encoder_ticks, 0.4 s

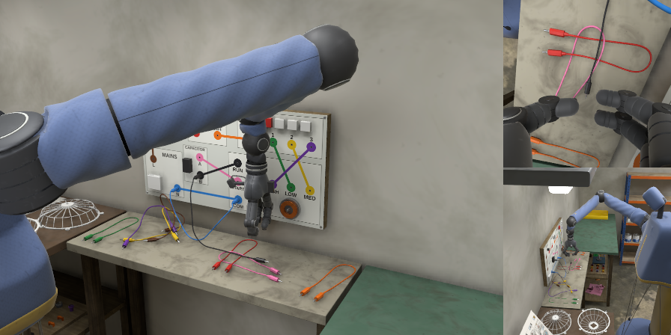R joints 111 39 -125 103 -66 10 139, 770 -273 921, 0 -1 -100, 97 22 0, 21, tips 0 -22 159, 15 21 160, -15 21 160. Torso joints 700. Base. Camera -398 -933 1526, 83 48 -29, 50 -87 -1
3309,2492,628,3224,1294,2162,3625,21,0,-22,159,15,21,160,-15,21,160,700,0,0,2048

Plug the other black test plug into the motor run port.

3275,2488,626,3217,1317,2133,3632,21,0,-23,159,15,21,160,-15,21,160,700,0,0,2048
